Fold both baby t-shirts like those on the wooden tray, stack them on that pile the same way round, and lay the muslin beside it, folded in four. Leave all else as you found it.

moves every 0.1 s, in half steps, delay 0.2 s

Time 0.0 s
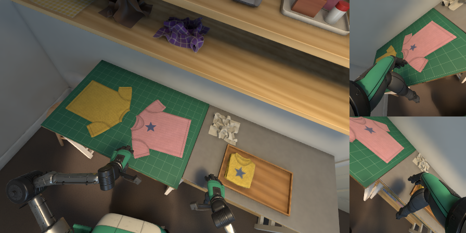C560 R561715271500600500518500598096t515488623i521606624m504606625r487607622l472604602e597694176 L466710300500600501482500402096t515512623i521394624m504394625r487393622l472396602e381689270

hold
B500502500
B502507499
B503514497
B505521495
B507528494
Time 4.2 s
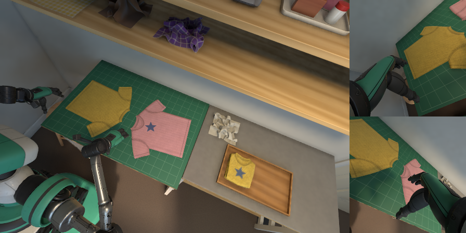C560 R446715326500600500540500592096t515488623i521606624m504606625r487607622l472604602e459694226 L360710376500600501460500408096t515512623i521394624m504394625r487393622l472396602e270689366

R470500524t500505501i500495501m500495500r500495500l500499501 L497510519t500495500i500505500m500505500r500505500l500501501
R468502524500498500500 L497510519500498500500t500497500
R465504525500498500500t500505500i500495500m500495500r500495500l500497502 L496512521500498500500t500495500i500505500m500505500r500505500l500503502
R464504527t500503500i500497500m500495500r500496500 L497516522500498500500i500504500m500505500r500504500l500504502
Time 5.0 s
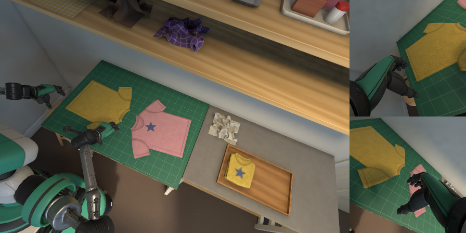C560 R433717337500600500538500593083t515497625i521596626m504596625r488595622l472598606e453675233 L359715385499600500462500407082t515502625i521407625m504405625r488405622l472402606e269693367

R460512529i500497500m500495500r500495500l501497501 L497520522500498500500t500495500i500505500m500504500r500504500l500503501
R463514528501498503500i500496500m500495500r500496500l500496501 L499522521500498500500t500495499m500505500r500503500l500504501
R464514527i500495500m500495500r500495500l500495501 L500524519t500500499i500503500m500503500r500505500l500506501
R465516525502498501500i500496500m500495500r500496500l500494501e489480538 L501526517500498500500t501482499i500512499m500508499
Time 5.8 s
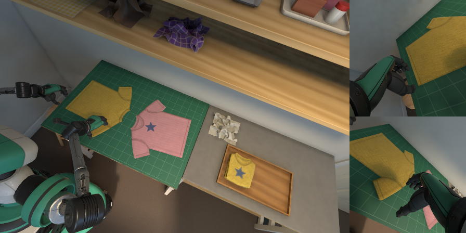C560 R417723349500600500536500593078t515492624i521586626m504583625r488584622l472585609e446661249 L359725393500600500464500407052t516486625i521422625m504417625r488416622l472415609e267698368

R475522517i500495500m500495500r500495500l500495500e509506541 L503526509t499497500i500504500l500503500
R476526515i500495500m500496500r500496500l500497500e510510540 L502526508t499501500m500505500r500504500l500503500
R477532514i500495500m500495500r500495500l500495500e511514538 L502526508t500496500i500502500m500502500r500506500l500506500
R481534511i500495500m500496500r500496500e512516536 L503524507t501481496i500510498m500504499
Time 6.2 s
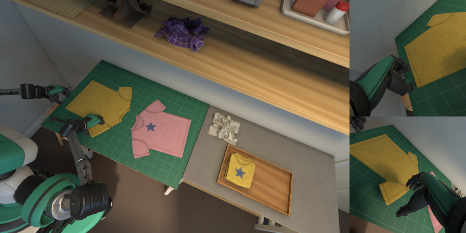C560 R411727353500600500536500593072t515492624i521579625m504578625r488578622l472579609e448662258 L359731396499600500464500407040t516479624i521427625m504422625r488421622l472419609e267700368

R483534511500498500500t500506502i500498500m500499500r500495500l500496500e512518536 L503524507t500498500i500504500m500504500
R485532509t500520503i500492499m500496499l500497500e513520535 L502522504t499503501m500504500r500504500l500503500
R486532507t500504500i500496500m500497500e514522533 L501520503m500504500r500503500
R488528504t500504498m500497500e511520526 L501516503t500498500i500501500m500499500
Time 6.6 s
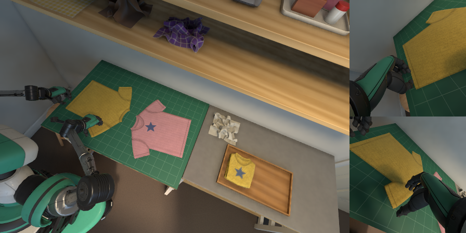C560 R408734356500600500535500593065t515495625i521574625m504574625r488573622l472575609e450665266 L360737397499600500464500407027t516471623i521432625m504426625r488426622l472425609e267702368

R491524503t500500498e507516522 L501514503t501489498i500505499m500501500
R494516501t500506499 L500510500t501500500i500500501m500500501
Rt500511500 Lt500505501i500498501m500502501
Rt500512500
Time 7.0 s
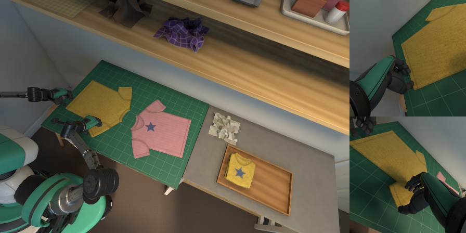C560 R405740357500600500536500593052t515504625i521571625m504571625r488571622l472573609e452669272 L360740398500600500464500407025t515470623i521433625m504428625r488429622l472427609e266704369

Rt500513500 Lm500501500
Rt500508499i500497499m500498499
Rt501521495i500489497m500494498
Rt500505500i500501500m500500501
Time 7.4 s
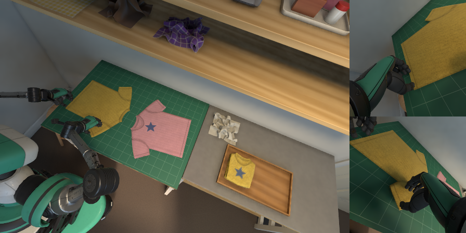C560 R405740357500600500535500594038t515517625i521571625m504571625r488571622l472573609e452669273 L360740398500600500464500407032t515477624i521430626m504429626r488429622l472427609e266704369

R503490499t500509499i500497500m500499500
R506474499t499494502i500506502m500503501
R510458499
R512448496 L500498500
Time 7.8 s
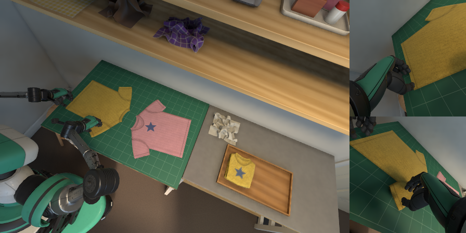C560 R406739357500600500536500593024t516528623i521566625m504568625r488571622l472573609e452669272 L360740398500600500464500407032t515477624i521430626m504429626r488429622l472427609e266704369

R514448497
R511454498500502500500
R508466498
hold
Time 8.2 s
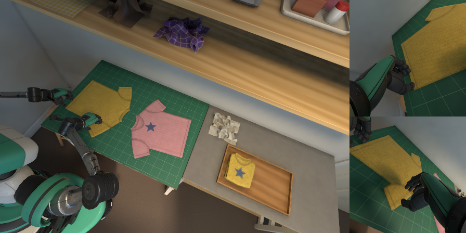C560 R408729356500600500535500593031t515524624i521570626m504570625r488571622l472573609e453669268 L360740398500600500464500407032t515477624i521430626m504429626r488429622l472427609e266704369

hold
hold
hold
R501498498499502504500
R502498497501506510500
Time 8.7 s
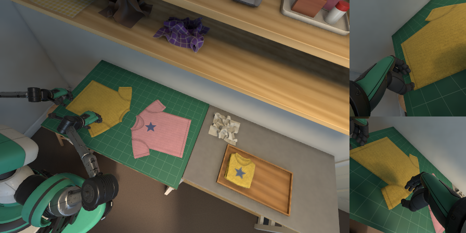C560 R409726356500600500536500593031t515524624i521570626m504570625r488571622l472573609e453668266 L360740398500600500464500407032t515477624i521430626m504429626r488429622l472427609e266704369

R506498494502512518500e506506483
R507498493503518525500e506504473
R508494491503524533500e507504467
R508492491503530540500e508508462
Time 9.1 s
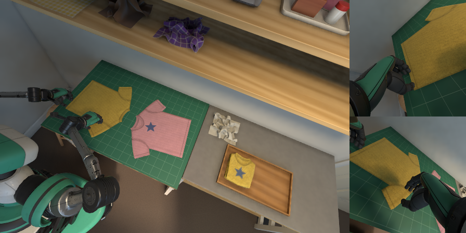C560 R409726356490600501542503591031t515524624i521570626m504570625r488571622l472573609e454669264 L360740398500600500464500407032t515477624i521430626m504429626r488429622l472427609e266704369

R508488491504536548500e511512454
R508484491505540558500e512520448
R509474494507542566500e513524444
R508466495506546575500e514530442
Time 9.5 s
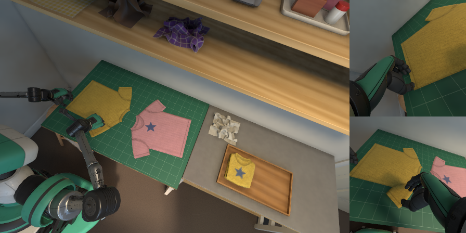C560 R410724354461591510558517579031t515523624i521570626m504570625r488571622l472573609e456671256 L360740398500600500464500407032t515477624i521430626m504429626r488429622l472427609e266704369

R507456500507550585500e514538442
R508446503506550594500e514546445
R513438506506550601500e517556449
R519430508505550610500e516562453
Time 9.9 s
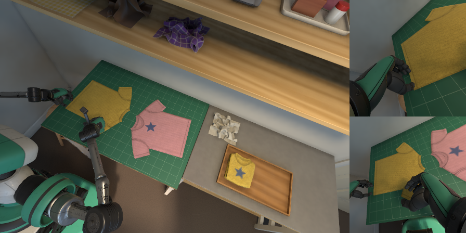C560 R410714355424555535563550560031t515523624i521570626m504570625r488571622l472573609e458677244 L360740398500600500464500407032t515477624i521430626m504429626r488429622l472427609e266704369

R525428509501546620500e516568460
R534428510497540627500e519578471
R540434512492534633500e519584486
R542444516489528638500
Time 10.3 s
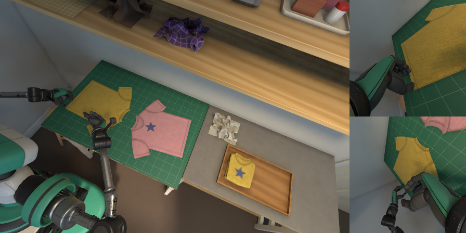C560 R414697357424486563521587545031t515523624i521570626m504570625r488571622l472573609e462690234 L360740398500600500464500407032t515477624i521430626m504429626r488429622l472427609e266704369

R539460521482520641500
R530478527474510643500
R516498534468502641500
R497518541463494638500
